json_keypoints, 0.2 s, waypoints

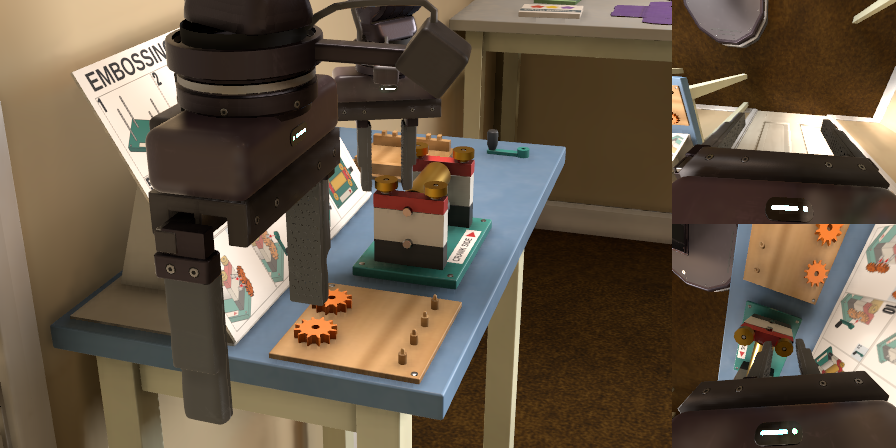R 554 -150 111, 0 0 -100, 92 40 0, 33. L 433 420 242, 0 0 -100, 0 100 0, 110. Base. Camera 239 812 484, 34 -86 -39, -93 -35 -2
{"right": {"points": [554.0, -149.8, 230.7, 529.9, -160.5, 110.7, 578.4, -139.3, 110.8]}, "left": {"points": [433.2, 420.6, 362.3, 433.0, 485.3, 242.2, 432.9, 355.3, 242.4]}, "base": [0.0, 0.0, 0.000]}

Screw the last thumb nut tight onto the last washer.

{"right": {"points": [554.4, -149.0, 230.8, 537.6, -156.6, 110.8, 571.5, -141.8, 110.8]}, "left": {"points": [433.2, 420.4, 362.3, 433.2, 485.3, 242.2, 433.1, 355.3, 242.3]}, "base": [-0.1, 0.3, 0.000]}
